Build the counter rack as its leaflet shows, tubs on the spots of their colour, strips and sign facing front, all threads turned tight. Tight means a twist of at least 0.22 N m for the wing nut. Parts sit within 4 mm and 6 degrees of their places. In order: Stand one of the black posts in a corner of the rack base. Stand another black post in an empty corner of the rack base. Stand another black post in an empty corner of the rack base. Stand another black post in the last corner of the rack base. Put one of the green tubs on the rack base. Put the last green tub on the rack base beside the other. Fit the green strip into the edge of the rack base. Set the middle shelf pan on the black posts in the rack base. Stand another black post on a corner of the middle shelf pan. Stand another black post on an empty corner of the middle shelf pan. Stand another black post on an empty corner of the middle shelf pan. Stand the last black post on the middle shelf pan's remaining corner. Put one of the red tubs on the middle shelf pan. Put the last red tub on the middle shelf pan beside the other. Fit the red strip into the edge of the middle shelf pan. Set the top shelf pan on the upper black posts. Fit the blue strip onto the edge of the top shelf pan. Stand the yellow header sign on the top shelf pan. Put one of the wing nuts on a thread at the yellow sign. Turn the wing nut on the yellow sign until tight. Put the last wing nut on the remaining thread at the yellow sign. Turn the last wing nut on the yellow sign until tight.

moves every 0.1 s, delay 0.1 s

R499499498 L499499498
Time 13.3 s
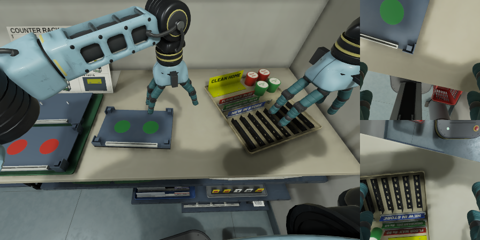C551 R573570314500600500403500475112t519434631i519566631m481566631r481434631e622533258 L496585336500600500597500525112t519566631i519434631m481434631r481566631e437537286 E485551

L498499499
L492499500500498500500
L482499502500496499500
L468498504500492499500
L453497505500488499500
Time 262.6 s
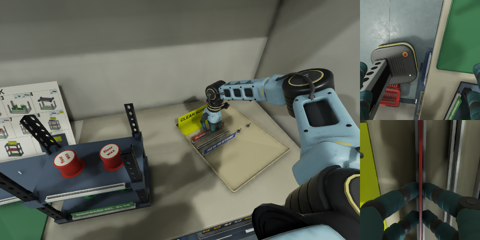C544 R537644383500600500554500416000t519494632i519508631m481507631r481493630e576553326 L379594234508600503462500593112t519567631i519434631m481434631r481566631e394554160 E468544

R481438493500502500500
R473429490500502500500
R466423488500503500500e496473500
R463421487499503500500e492472500
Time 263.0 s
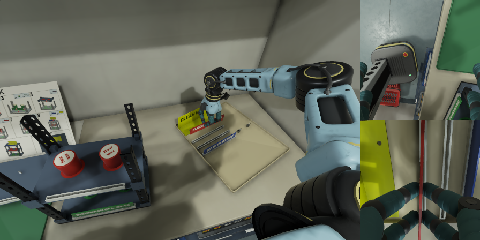C544 R533629382500600501553501415000t519494632i519508631m481507631r481493630e579549325 L379594234508600503462500593112t519567631i519434631m481434631r481566631e394554160 E468544

R462420487499503500500e486471502
R461420486499503500500e482471502
R459422483499503499500
R455425480499504499500
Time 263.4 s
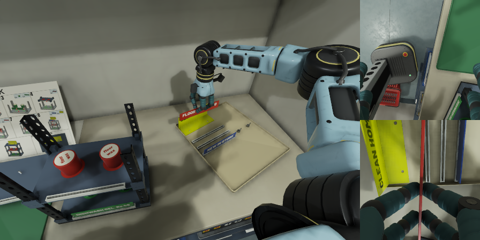C544 R521605379499600501550501414000t519494631i519508631m481507631r481493630e577540325 L379594234508600503462500593112t519567631i519434631m481434631r481566631e394554160 E468544

R450429475499504499500
R446434472499505500500
R443438467499505500500
R441442464499506500500
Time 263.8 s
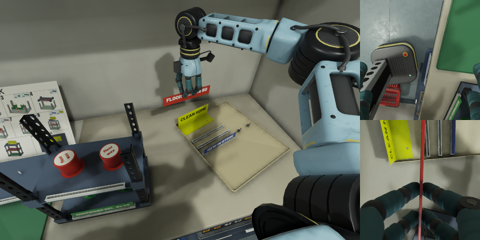C544 R507583373500600501546501411000t519494631i519508631m481507631r481493630e568531326 L379594234508600503462500593112t519567631i519434631m481434631r481566631e394554160 E468544

R440447460499506500500e455471495
R439452456500506500500
R439459451500506500500
R440464447500506500500
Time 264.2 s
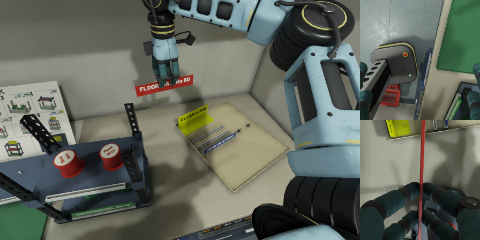C544 R489566362501600500541500409000t519494631i519508631m481507631r481493630e555523325 L379594234508600503462500593112t519567631i519434631m481434631r481566631e394554160 E468544

R440472442499507501500
R442478438499507501500
R444487434499507501500
R447494430499507501500e458487480
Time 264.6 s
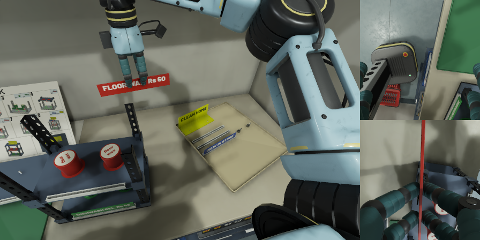C544 R470557345501600501534500406000t519494631i519508631m481507631r481493630e541517321 L379594234508600503462500593112t519567631i519434631m481434631r481566631e394554160 E468544

R450503428499507501500
R454510426499507501500
R459518425499507501500
R463526425499507500500
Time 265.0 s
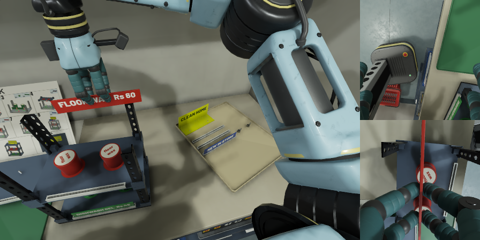C544 R453556324501600500527500404000t519494631i519508631m481507631r481493630e529513315 L379594234508600503462500593112t519567631i519434631m481434631r481566631e394554160 E468544

R469538430499506500500
R474550438499505501500
R483565455499504501500
R491575473
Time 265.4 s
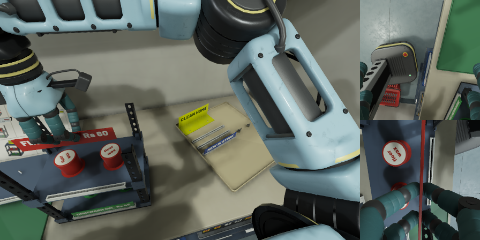C544 R442566303501600500521500402000t519494631i519508631m481507631r481493630e518513310 L379594235508600503462500593112t519567631i519434631m481434631r481566631e394554161 E468544

R497577487
R501571495
R502557498500500501500t500511494m500484492r500515492
R502542499e493513503
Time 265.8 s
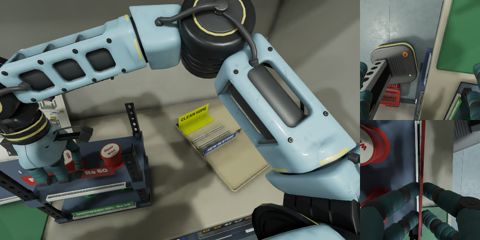C544 R439588296501600500518500402000t519494631i519508631m481507631r481493630e513520312 L379594235508600503462500593112t519567631i519434631m481434631r481566631e394554160 E468544

R502525499
hold
hold
hold
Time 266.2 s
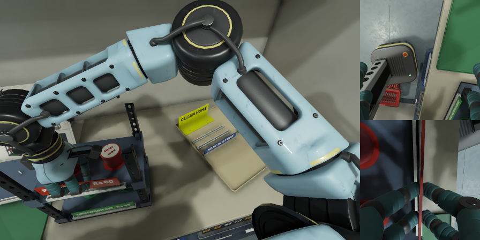C544 R440598296501600500518500402000t519494631i519508631m481507631r481493630e512523312 L379594235508600503462500593112t519567631i519434631m481434631r481566631e394554160 E468544

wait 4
R502499500
hold
hold
R502500501500500501500
R502502501500499502500
R502504502501498503500
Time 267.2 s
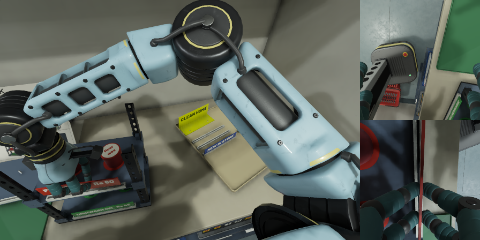C544 R440599296500600500518500402000t519494631i519508631m481507631r481493630e512523313 L379594235508600503462500593112t519567631i519434631m481434631r481566631e394554160 E468544

R502505502501497504500
R501505502
R501505502
R501505501
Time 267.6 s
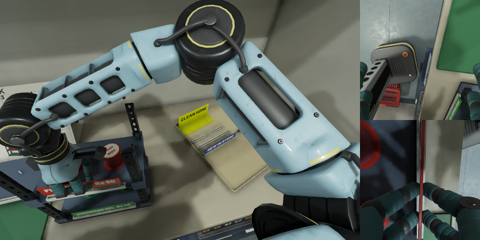C544 R440600297497600501521501402000t519494631i519508631m481507631r481493630e513523314 L379594235508600503462500593112t519567631i519434631m481434631r481566631e394554160 E468544

R502504499
R502503498
R502503498
R503503500
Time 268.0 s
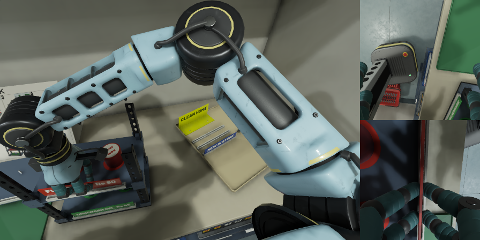C544 R440602297496600501521502402000t519494631i519508631m481507631r481493630e513524314 L379594235508600503462500593112t519567631i519434631m481434631r481566631e394554160 E468544

R505502501
R506501501
Rt499510496i500483491
R504501500
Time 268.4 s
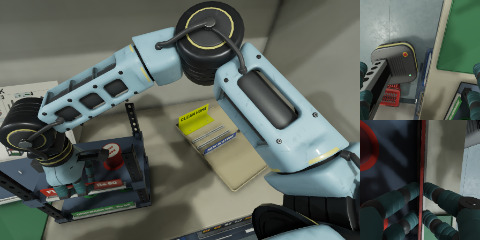C544 R440603297496600501521501402000t519495631i519508631m481507631r481493630e514524314 L379594235508600503462500593112t519567631i519434631m481434631r481566631e394554160 E468544

R502503500501500499500
R501504500501500498500
R500505500501500497500
R500506500501500497500
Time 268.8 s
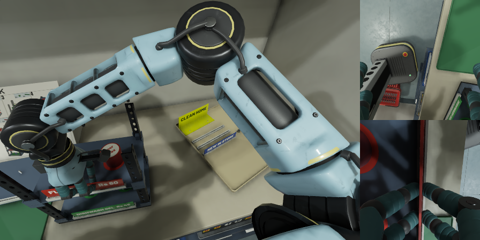C544 R441603297497600501521502402000t518494632i519508631m481507631r481493630e513524314 L379594235508600503462500593112t519567631i519434631m481434631r481566631e394554160 E468544

R500506500
R501505500
hold
hold
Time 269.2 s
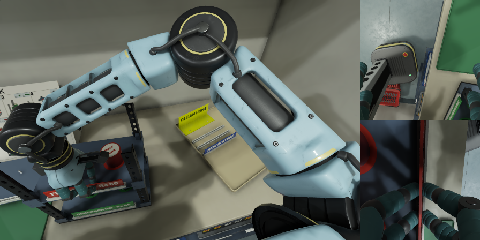C544 R440605297500600502521502402000t518494632i519508631m481507631r481493630e511525313 L379594235508600503462500593112t519567631i519434631m481434631r481566631e394554161 E468544

Rt500508496i500487494m500488494r500512494
Rt500503499i500496498m500496498r500504498
Rt500499500i500501500m500501500r500499500
Rt500497500i500503500m500503500r500497500
Rt500495500i500505500m500505500r500495500
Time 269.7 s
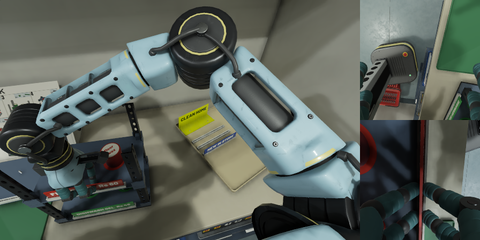C544 R440605297500600502521502402001t519492632i519510631m481509632r481491631e511525313 L379594235508600503462500593112t519567631i519434631m481434631r481566631e394554161 E468544

Rt500489499i500509499m500509499r500489500
Rt500492500i500506500m500507500r500493501
Ri500503500m500504500r500497501
Rm500501500
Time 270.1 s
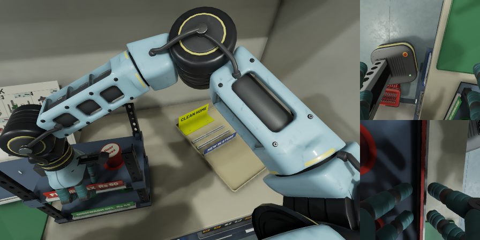C544 R440606297500600502521502402017t519484631i519517631m481516631r481484631e511525313 L379594235508600503462500593112t519567631i519434631m481434631r481566631e394554160 E468544

R501495499t500501500
R502489499i500499500
R504479496
R507470490
R515466478
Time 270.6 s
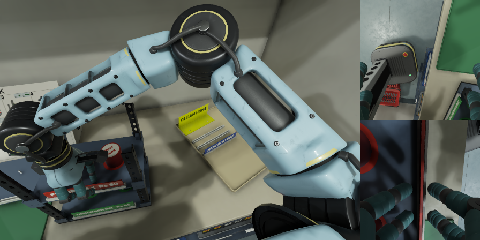C544 R441603297500600502521502402016t519484631i519516631m481516631r481484631e512524313 L379594235508600503462500593112t519567631i519434631m481434631r481566631e394554160 E468544

R523467466
R527471460
R526475461
R522481469
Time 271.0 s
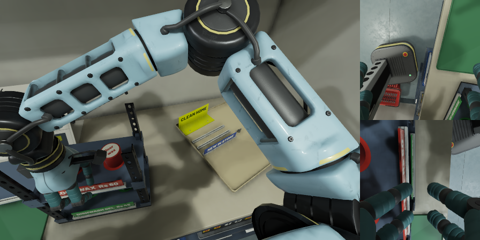C544 R445593289499600502521503402015t519484631i519516631m481516631r481484631e516517312 L379594235508600503462500593112t519567631i519434631m481434631r481566631e394554160 E468544

R516487478
R510493487
hold
R503498497
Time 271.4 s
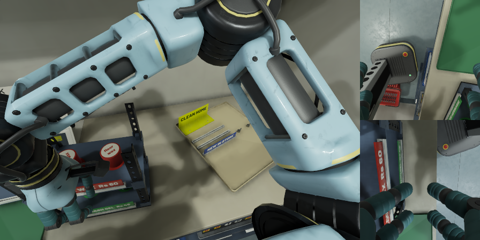C544 R450589281499600502521502402015t519484631i519516631m481516631r481484631e518513310 L379594235508600503462500593112t519567631i519434631m481434631r481566631e394554161 E468544

hold
R502499499
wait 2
R502496500e499495499 L502495500e500494500
R502489500e499489499 L502489500e500487500
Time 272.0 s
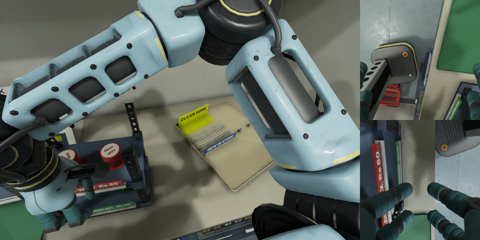C544 R451588280500600502521502402015t519484631i519516631m481516631r481484631e518513310 L379594235508600503462500593112t519567631i519434631m481434631r481566631e394554161 E468544

R502480499e499480499 L502480500e500479500
R502472499e499474499 L502472499e500473501
R502465499e500470499 L501464499e499470501
R502465500e500470499 L501464499e499470501
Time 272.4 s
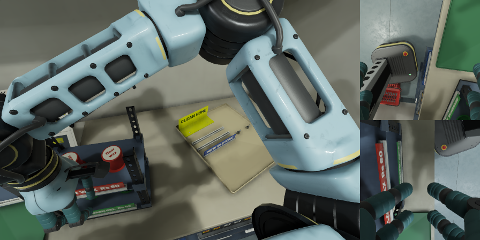C544 R451588280500600502521502402015t519484631i519516631m481516631r481484631e519513310 L379594235508600503462500593112t519567631i519434631m481434631r481566631e394554160 E468544

R501468500e499471500 L501468500e499471501
R501469500e499471500 L501469500e499470501
R501471500e498471500 L502470500e500470501
R502470499e499470500 L502469499e500469500
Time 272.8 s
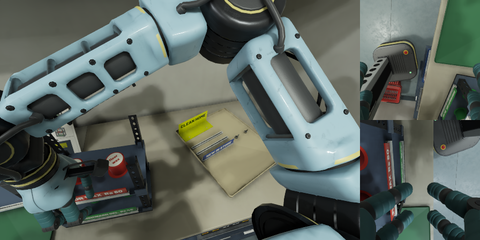C544 R451587280500600502521502402015t519484631i519516631m481516631r481484631e519512310 L379593235508600503462500593112t519567631i519434631m481434631r481566631e394554161 E468544

R502469499e499470500 L502468499e500469500
R502469499e499470500 L502468499e500469500
R502469500e499470500 L502469500e499469501
R502473500e498471500 L502473500e500470500
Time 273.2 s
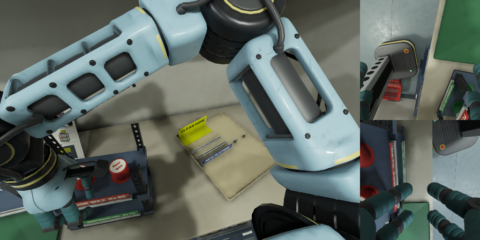C544 R451587280500600502521502402015t519484631i519516631m481516631r481484631e519511310 L379592235508600503462500593112t519567631i519434631m481434631r481566631e394552161 E468544

R502479500e497476500 L501480500e500474500
Re497485500
hold
L502497500
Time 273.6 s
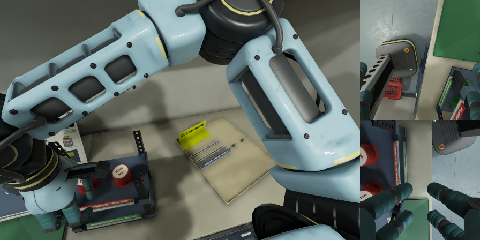C544 R451588280500600502521502402015t519484631i519516631m481516631r481484631e518513310 L379594235508600503462500593112t519567631i519434631m481434631r481566631e394554160 E468544

hold
hold
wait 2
B500501499
B501505497
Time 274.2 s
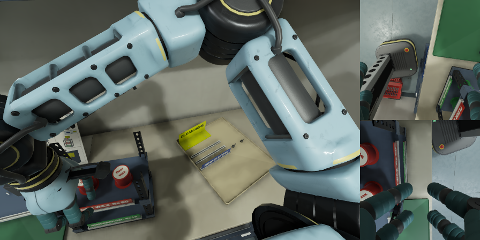C544 R451588280500600502521502402015t519484631i519516631m481516631r481484631e518513310 L379594235508600503462500593112t519567631i519434631m481434631r481566631e394554160 E468544

B502510495
R500500499 B503515493
B504520490
B505525487
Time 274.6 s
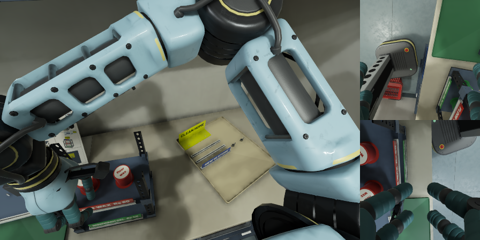C544 R451588280500600502521502402015t519484631i519516631m481516631r481484631e516513309 L379594235508600503462500593112t519567631i519434631m481434631r481566631e392554160 E468544

B506530485
B506534483
B507537480
B508541478
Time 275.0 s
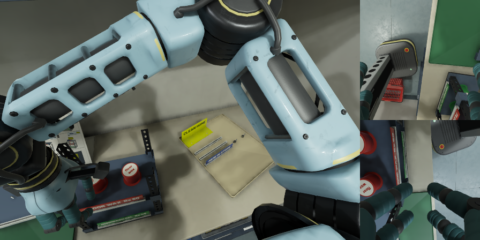C544 R451588280500600502521502402015t519484631i519516631m481516631r481484631e518513310 L379594235508600503462500593112t519567631i519434631m481434631r481566631e394554160 E468544

B509545477
B510549475
B511552473
B512555471
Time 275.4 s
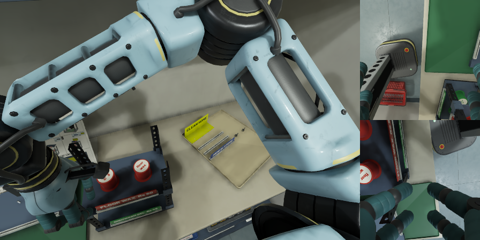C544 R451588280500600502521502402015t519484631i519516631m481516631r481484631e517513310 L379594235508600503462500593112t519567631i519434631m481434631r481566631e394554160 E468544

B512557471
B512559470
B512561468
B513562467
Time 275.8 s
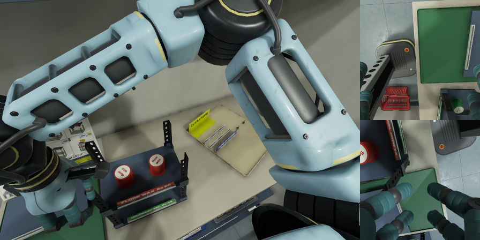C544 R451588280500600502521502402015t519484631i519516631m481516631r481484631e518513310 L379594235508600503462500593112t519567631i519434631m481434631r481566631e394554161 E468544

B513563467
B514564467
B514565467
B514564467
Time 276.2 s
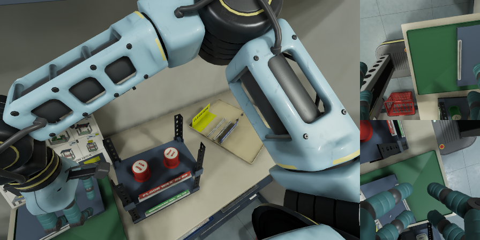C544 R451588280500600502521502402015t519484631i519516631m481516631r481484631e518513310 L379594235508600503462500593112t519567631i519434631m481434631r481566631e394554161 E468544

B513563467
B513563467
R503499500 B513562468
B512560469
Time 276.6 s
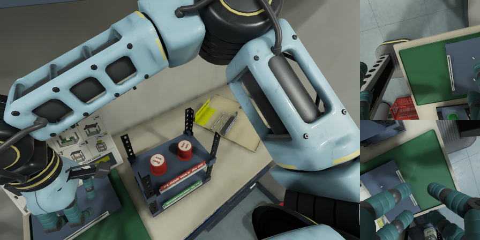C544 R451588280500600502521502402015t519484631i519516631m481516631r481484631e519513310 L379594235508600503462500593112t519567631i519434631m481434631r481566631e394554161 E468544

B512557470
B511555471
B511553473
B510550475
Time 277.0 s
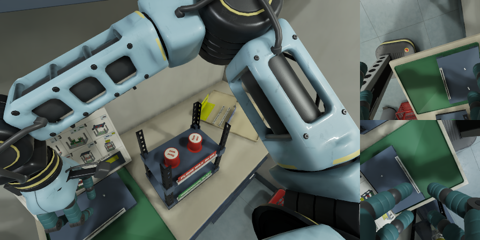C544 R451588280500600502521502402015t519484631i519516631m481516631r481484631e519513311 L379594235508600503462500593112t519567631i519434631m481434631r481566631e395554161 E468544

B510546476
B509542478
B508539480
B506535482
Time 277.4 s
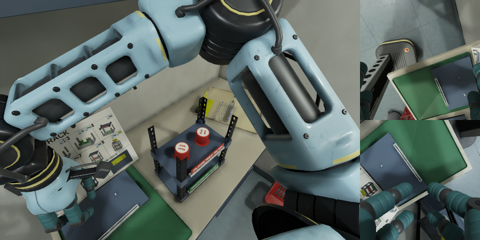C544 R451588280500600502521502402015t519484631i519516631m481516631r481484631e519513311 L379594235508600503462500593112t519567631i519434631m481434631r481566631e395554161 E468544

B506530484
B505525487
B504521489
B503517491
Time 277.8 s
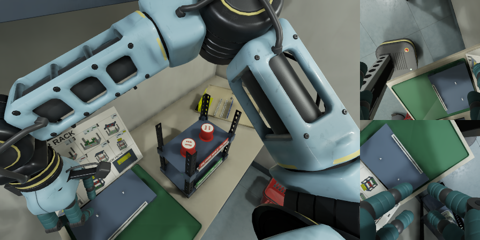C544 R451588280500600502521502402015t519484631i519516631m481516631r481484631e519513311 L380594235508600503462500593112t519567631i519434631m481434631r481566631e395554161 E468544

B502512494
B501506497
hold
hold
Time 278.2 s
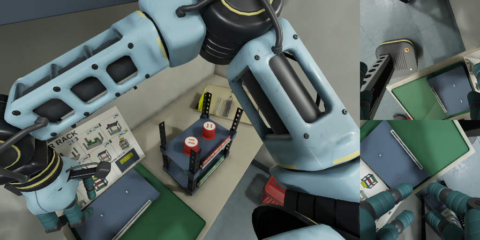C544 R451588280500600502521502402015t519484631i519516631m481516631r481484631e520513310 L380594235508600503462500593112t519567631i519434631m481434631r481566631e395554161 E468544

hold
hold
hold
Rt500494500i500504500m500503500r500497499
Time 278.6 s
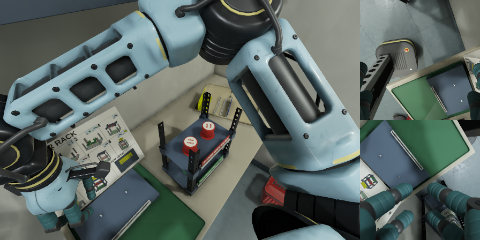C544 R451588280500600502521502402015t519484631i519516631m481516631r481484631e518513310 L379594235508600503462500593112t519567631i519434631m481434631r481566631e394554160 E468544

Rt500493500i500506501m500506501r500495500
Rt500488503i500507502m500507502r500493502
Rt500488502i500507501m500507501r500493501
Rt500488501i500507501m500507501r500493501
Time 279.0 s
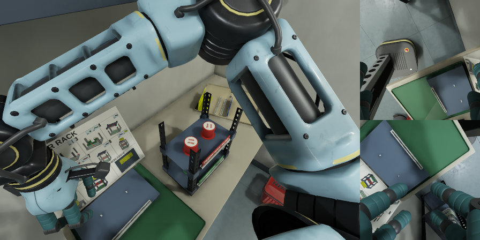C544 R451588280500600502521502402027t519477632i519521632m481521632r481480632e519513310 L379594235508600503462500593112t519567631i519434631m481434631r481566631e395554161 E468544

Rt500488501i500507501m500507501r500493501
Rt500488500i500507501m500507501r500493501
Rt500488500i500507501m500507501r500493501
Rt500488499i500507500m500507500r500493500
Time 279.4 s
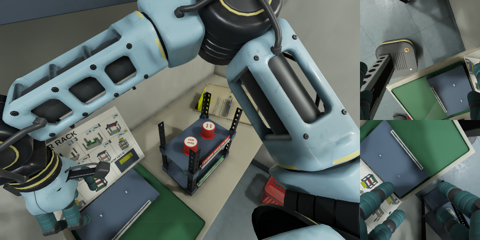C544 R451588280500600502521502402051t519461634i519528633m481529633r481472633e518513310 L379594235508600503462500593112t519567631i519434631m481434631r481566631e394554160 E468544

Rt500488498i500507500m500507500r500493500
Rt500488498i500507500m500507500r500493500
Rt500488497i500507500m500507500r500493500
Rt500488497i500507500m500507500r500493500
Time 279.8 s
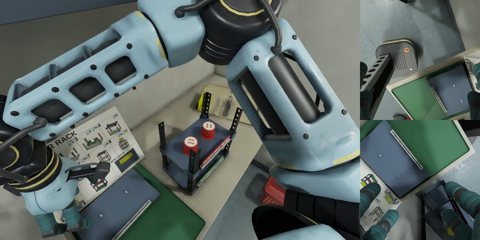C544 R451588280500600502521502402074t519446632i519536633m481536634r481465633e518513310 L379594235508600503462500593112t519567631i519434631m481434631r481566631e394554160 E468544

Rt500488496i500507500m500507500r500493500
Rt500488496i500507500m500507500r500493500 Lt500506497i500494497m500494498r500506497
Rt500489495i500507499m500507499r500493499 Lt500517491i500486493m500490495r500511495
Rt500489494i500507499m500507499r500493499 Lt500523486i500486493m500490495
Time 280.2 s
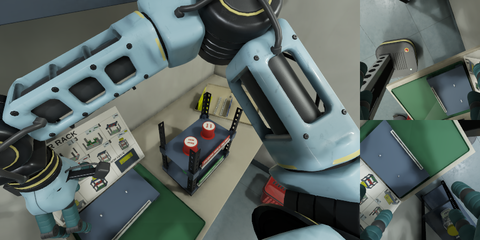C544 R451588280500600502521502402097t519431628i519544633m481544634r481457633e518513310 L379594235508600503462500593112t519568630i519433631m481433631r481567631e394554160 E468544

Rt500491495i500507499m500507499r500493499 Lt500519487i500487492
Rt500494497i500507499m500507499r500493499 Lt500510492i500487491
Rt500496499i500507499m500507499r500493499 Li500488491
Rt500496498i500507498m500507498r500493498
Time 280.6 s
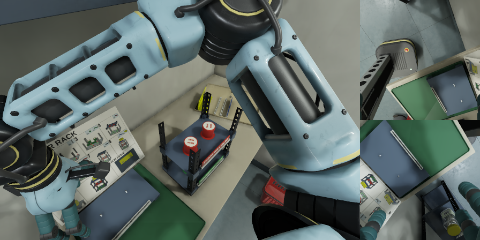C544 R451588280500600502521502402112t519420622i519552632m481552633r481449632e518513310 L379594235508600503462500593112t519591616i519417622m481424626r481577626e394554160 E468544

Rt500496497i500507498m500507498r500494498
Rt500495497i500507498m500507498r500495499
Ri500507498m500506498
Rt500497499i500507498m500505499
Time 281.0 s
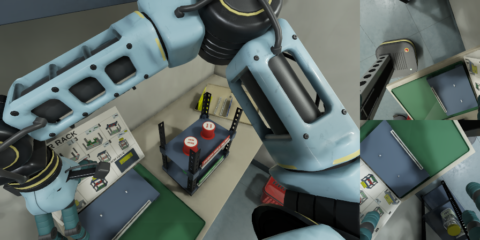C544 R451588280500600502521502402112t519414619i519560630m481560631r481442631e518513310 L379594235508600503462500593112t519592615i519409616m481423626r481577626e394554160 E468544

Rt500496497i500507498m500504499r500498500
Rt500496497i500507497m500503499r500498500
Ri500507497m500503499r500498500
Ri500507497r500498500
